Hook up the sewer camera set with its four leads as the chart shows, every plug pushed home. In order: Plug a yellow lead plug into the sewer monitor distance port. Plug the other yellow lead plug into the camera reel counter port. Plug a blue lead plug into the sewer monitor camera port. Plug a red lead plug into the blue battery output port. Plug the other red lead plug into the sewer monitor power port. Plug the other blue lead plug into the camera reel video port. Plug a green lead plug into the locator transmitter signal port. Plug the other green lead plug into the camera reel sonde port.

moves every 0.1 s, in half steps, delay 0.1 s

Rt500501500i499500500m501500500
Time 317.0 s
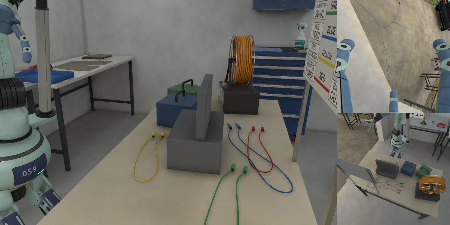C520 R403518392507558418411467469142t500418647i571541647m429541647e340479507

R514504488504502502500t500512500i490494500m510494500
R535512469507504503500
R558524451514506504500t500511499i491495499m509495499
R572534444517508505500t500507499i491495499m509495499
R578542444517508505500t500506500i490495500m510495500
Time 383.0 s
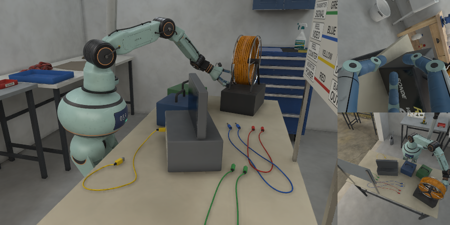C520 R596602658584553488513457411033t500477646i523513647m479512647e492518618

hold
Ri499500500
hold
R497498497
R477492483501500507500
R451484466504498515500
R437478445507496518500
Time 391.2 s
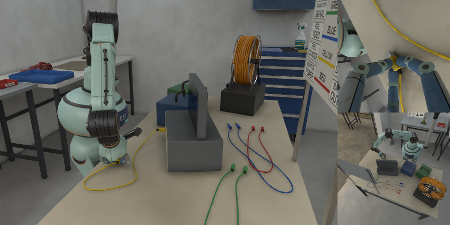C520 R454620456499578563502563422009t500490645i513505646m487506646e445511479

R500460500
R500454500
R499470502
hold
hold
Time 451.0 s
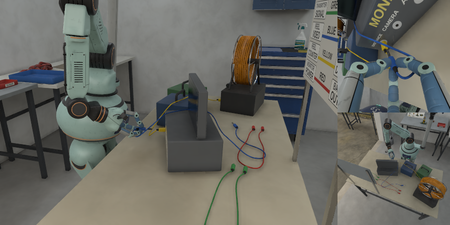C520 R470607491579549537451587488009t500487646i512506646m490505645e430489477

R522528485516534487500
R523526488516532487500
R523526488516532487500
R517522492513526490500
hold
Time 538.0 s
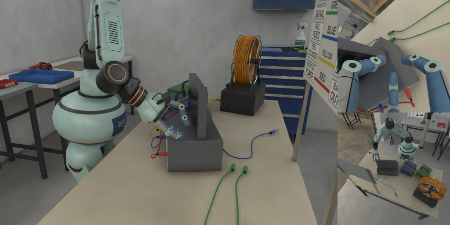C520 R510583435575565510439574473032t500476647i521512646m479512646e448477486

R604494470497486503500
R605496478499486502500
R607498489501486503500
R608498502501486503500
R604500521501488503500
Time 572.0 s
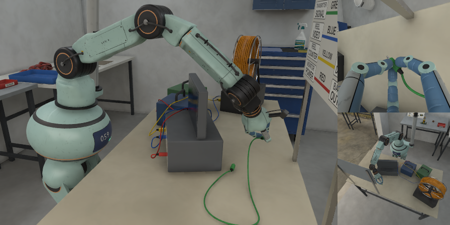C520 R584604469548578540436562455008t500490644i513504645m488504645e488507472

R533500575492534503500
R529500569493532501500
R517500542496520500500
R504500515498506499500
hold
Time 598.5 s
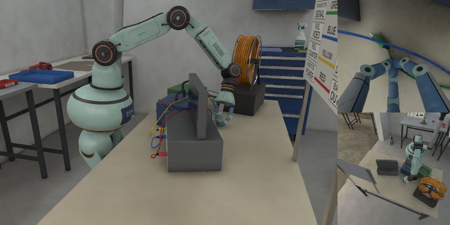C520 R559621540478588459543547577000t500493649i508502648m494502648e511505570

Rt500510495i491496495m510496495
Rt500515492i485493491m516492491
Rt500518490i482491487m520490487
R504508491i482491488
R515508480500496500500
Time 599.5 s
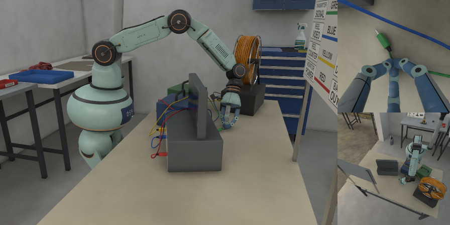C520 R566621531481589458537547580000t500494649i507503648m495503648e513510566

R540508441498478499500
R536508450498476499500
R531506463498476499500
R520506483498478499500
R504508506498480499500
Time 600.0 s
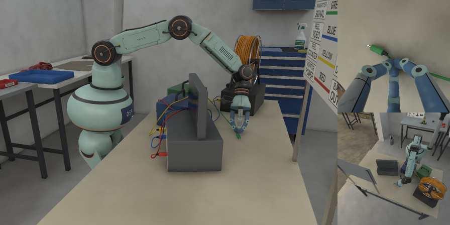C520 R577621519490589455518547587000t500494649i507503648m495503649e514515561

R492508525498482499500
R482506538500486500500
R477506543500490500500
R477506538500492500500
R482506527
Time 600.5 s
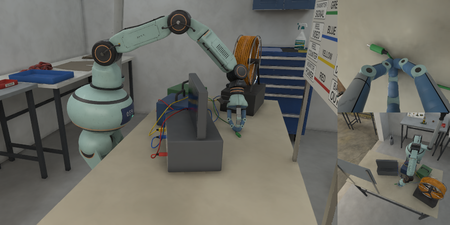C520 R574621526497588453508547588000t500493649i506502648m495502648e512509565

hold
hold
hold
hold
R499504502t500514492i485492490m516492489
R499502502t500502496i497499496m504499495
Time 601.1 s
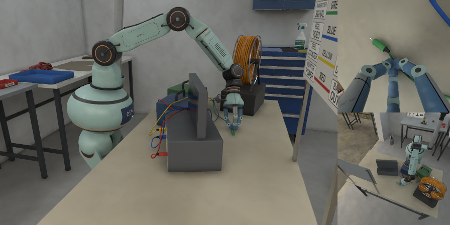C520 R572621529498588453506547588000t500493649i506502648m495502648e511506567

R499500502t500486499i510507498m490507498
R500496500t500483499i515510499m485510499
R500490500t500486499m486509500
R498488499497500501500i509505501
R497484501488498502500
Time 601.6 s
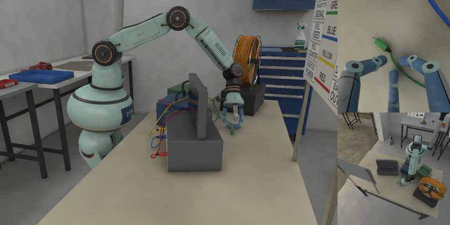C520 R572620529497588453506547588028t500477647i519511646m482510646e511506567

R496480500478494501500
R494480499471494501500
R491484496470494500500
R487488495471494503500
R488490493473496502500
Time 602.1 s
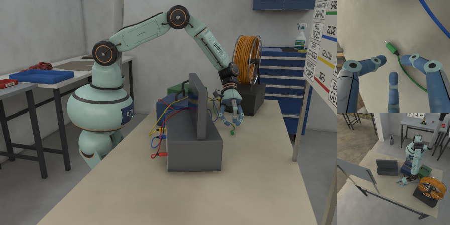C520 R570615528500575434502566575031t500476646i521512647m479512647e511504572

R488494493483498499500
R488496493
R492498494497500501500
hold
hold
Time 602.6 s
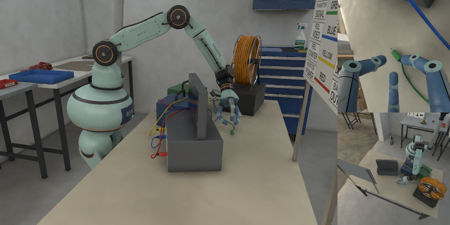C520 R568613526500568427500573568031t500476646i521512647m479512647e511504574

hold
R499504478497504501500
R500508459494508499500
R502516466496506500500
R501520483
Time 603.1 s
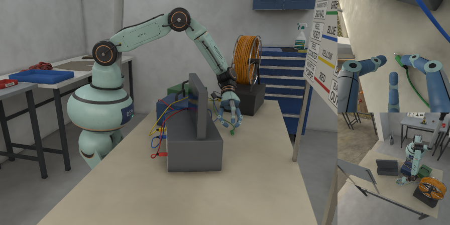C520 R568615521498566425502575566031t500476646i521512647m479512647e512507572

R498524495
R500524500
R500524500
R500518500
hold
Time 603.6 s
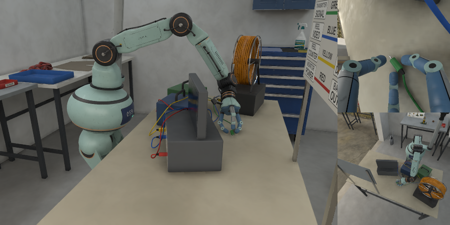C520 R568621519497566425502575566031t500476646i521511646m479511646e514512570

R500506500
Ri500503500
Ri500504501m500503501
Rt500505500i495500501m505500501
Rt500503500i498502500m501502500
R499508497t500505499i494499498m506499498
Rt500508497i489496496m511496496
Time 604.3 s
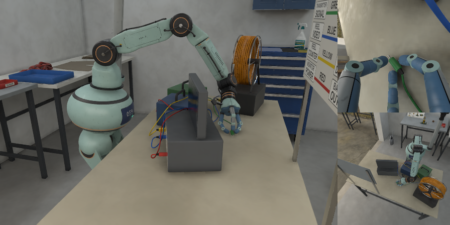C520 R568621519497566425502575566024t500480646i518508646m482508646e514513570

R500508500
R500506500i493498498m507498498
R500504500
R500506500m505500498
hold
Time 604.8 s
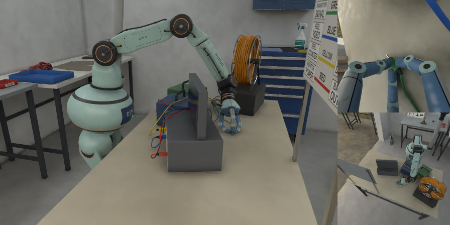C520 R568622519497566425502575566010t500487643i513504644m487504644e514514570

hold
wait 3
R501494498
R499482497
R500472500
R500468500
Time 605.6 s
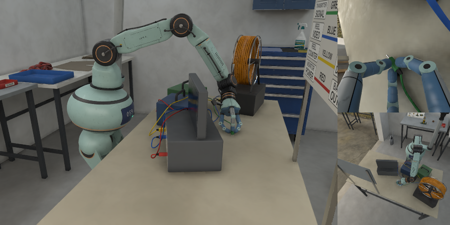C520 R568621519497566425502575566011t500487643i513505644m487505644e514512570

R500460500
R500456500
R500470500
hold
R500498500
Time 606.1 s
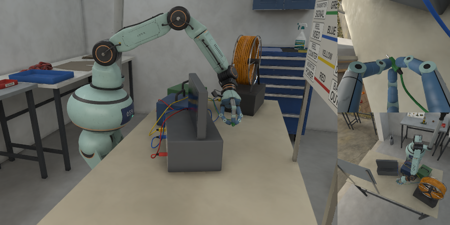C520 R568611519497566425502575566011t500487643i513505644m487505644e511505571

hold
hold
R495484526500490500500
R492466553502478501500
R488454573504470502500
R484450582503466503500
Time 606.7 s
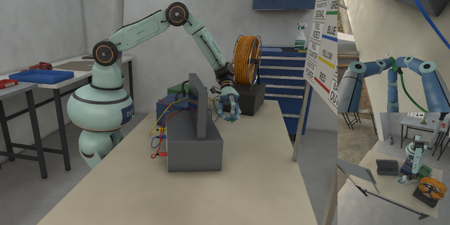C520 R567607525503566425497575566011t500487643i513505644m487505644e509499574

R482448588503464503500
R484450589503464503500
R484456589501464503500
R484464589501464503500
R485474591501462503500
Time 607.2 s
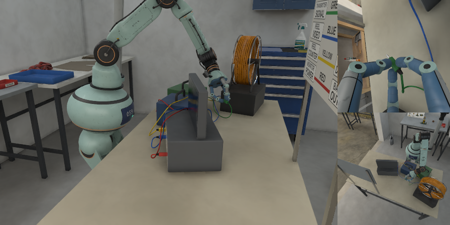C520 R563593552529568433470573561011t500487643i513505644m487505644e493478586

R484486593501462503500
R488494595499464502500
R491494596500464500500
R494494600500462500500
R499494600500462500500
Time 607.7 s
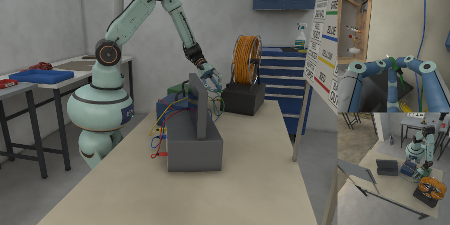C520 R560589575548568445452573548011t500487643i513505644m487505644e486473593

R506498594498466499500
R510500583499472497500
R511502570501478498500
R510504552501482498500
R505502528
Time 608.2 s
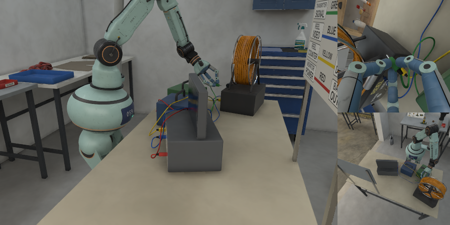C520 R562589600563567460441574531011t500487643i513505644m487505644e483473601

hold
R500500500
hold
hold
R512502492
R522506483499502502500
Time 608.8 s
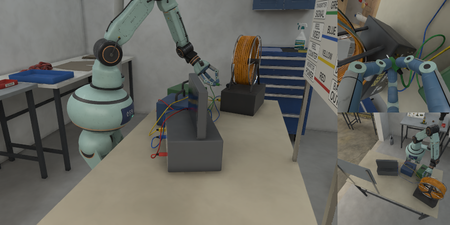C520 R562589604565567463440575529011t500487643i513505644m487505644e484473602

R526508481501502503500
R526508485
R521512487500502500500
R515516491
R508518497
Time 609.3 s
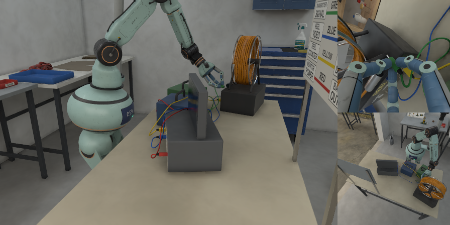C520 R569592600563567462439574530011t500487643i513505644m487505644e487476600

R503518499
R500516500
R501518498t500501500
R501516498m505502499
Rm505502499
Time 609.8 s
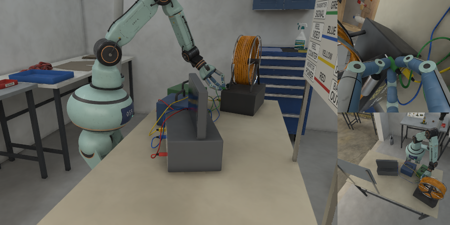C520 R570594599564567462440574530012t500485644i513503644m487503643e490478601

hold
hold
R501520498t500507498i490499496m509499497
R501524498t500507497i489498495m510499496
R501522498
R503518499i490500496
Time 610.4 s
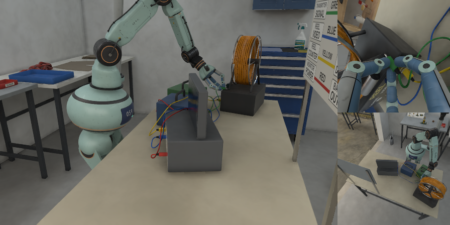C520 R569595599565566462441575530012t500484645i513502643m488501643e490479601

R503510497
R503498497
R501484498
R495472502i489497494m511498495
R478472515t500503499m511496494
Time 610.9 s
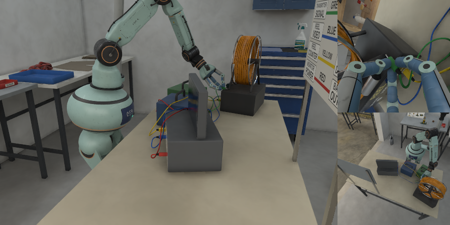C520 R570593599564567462440574530010t500488643i513504644m488503644e489478601

R467484532
R472494555500498500500i488496494
R487504577501498498500m512497494
R505516589500500496500
R520524591499500493500t500502499
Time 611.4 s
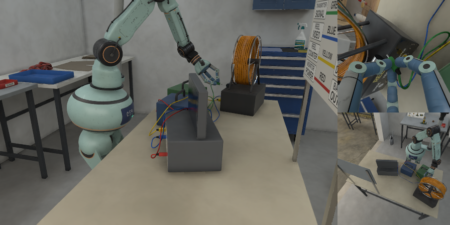C520 R564590611564567463440574529009t500488643i513504644m488503644e484475606

R530534587499498493500i488496493
R538542584498500490500
R542552575496500485500
R543558566494500482500
R542560555493500482500i488497494
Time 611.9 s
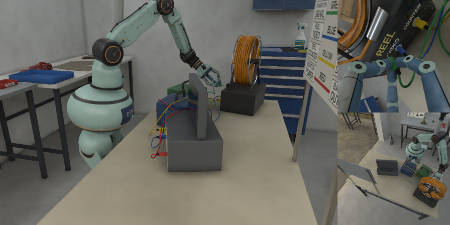C520 R572599634570560461447580528009t500488643i513504644m488503644e491492622

R539556545491500481500
R535550535492500479500t500502500
R528540525493500482500m513497494
R516522513494498489500i487497493
R505506504498498495500
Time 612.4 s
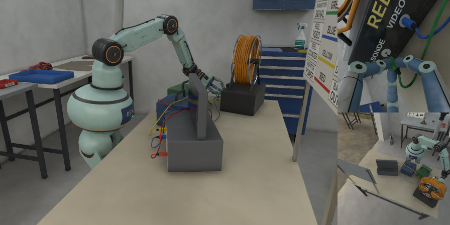C520 R582613645578544456461590522009t500488644i513504644m488503644e497516634

Rm513498493
hold
R500500500502500501500
R503498499505498509500t500501499
R506496496509494515500
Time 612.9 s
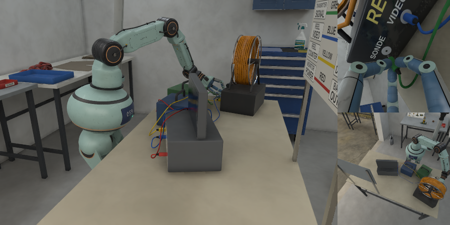C520 R583614646579543456463590521009t500488644i513504644m488504644e497518635

R508496492510492517500i486498493
R508496492510494517500
R509498495506496511500
R508500497t500501500
hold
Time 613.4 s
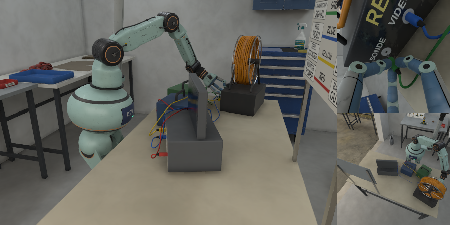C520 R585613645575556464450583525009t500488643i512504644m488504644e498511630

hold
hold
R504498495501502503500m514498493
R507498494505502504500
R507498494
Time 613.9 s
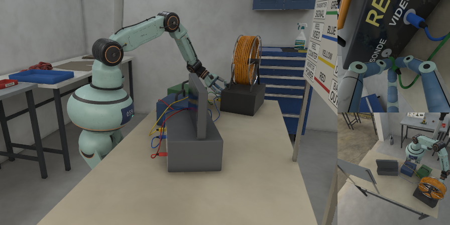C520 R586613644573557464449582526009t500488644i512504644m488504644e498511629

R507500494
R506500496
R505500498
hold
hold
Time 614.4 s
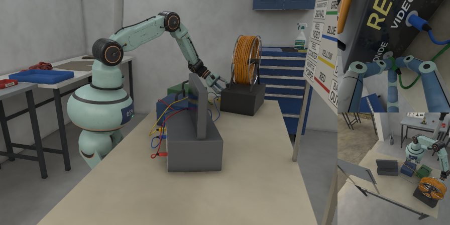C520 R587613643573558464448581527009t500488644i512504644m488504644e499510628

R507500494512500492500t500502499i484496491m516496491
R510500491522500485500t500503499i482496490m517496490
R512500492506500496500
R511502494482500512500
R512502497471500518500t500501500i483495490
